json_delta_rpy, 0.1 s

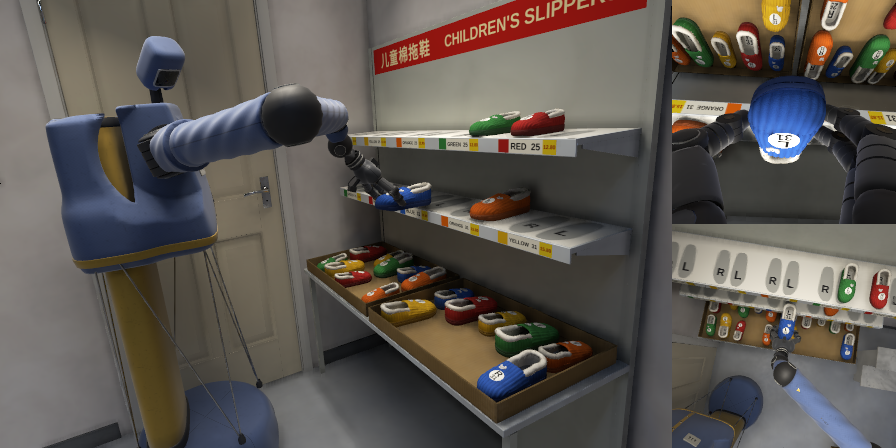R 744 -302 439, 65 8 -75, -12 99 0, 80, tips 0 -52 177, 15 51 178, -15 50 178. Base. Camera 171 -1548 729, 28 93 -26, 95 -31 -9

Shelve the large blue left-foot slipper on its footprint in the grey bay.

{"arm": {"position": {"x": 22.8, "y": 2.7, "z": -2.0}, "grip": 0.43}}
